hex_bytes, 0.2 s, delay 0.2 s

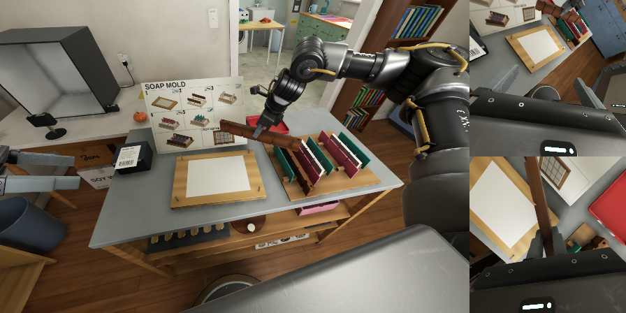R 84 406 494, -33 93 14, 39 0 92, 18. L -314 248 191, 65 63 43, 71 -29 -64, 110. Base. Camera 559, 0 74 67, 100 0 0

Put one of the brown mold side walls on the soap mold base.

A5677C9218C17FA616FFF7FD7FF7FC800800800000800800800
